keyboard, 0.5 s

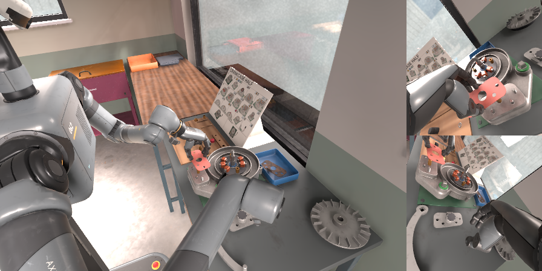R 118 569 389, 1 100 -1, 36 1 93, 30, tips 17 24 123, 26 70 125, 6 70 124, -13 41 66. L -62 560 663, 0 100 1, -91 0 -40, 39, tips 16 -16 124, 26 -70 125, 6 -73 124, -13 -41 62. Base. Camera 702, -5 58 82, 100 8 0

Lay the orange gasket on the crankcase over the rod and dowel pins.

L> d1 f10 s24 e5 x14
